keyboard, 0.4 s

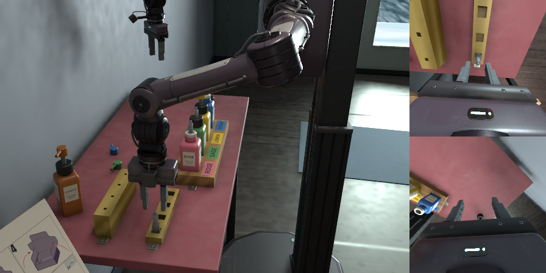R -176 515 1715, 0 100 0, -53 0 85, 66. L -116 663 946, 0 100 0, 99 0 -15, 34. Base. Camera 762, 0 45 89, 100 -1 0

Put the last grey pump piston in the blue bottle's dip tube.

L> f31
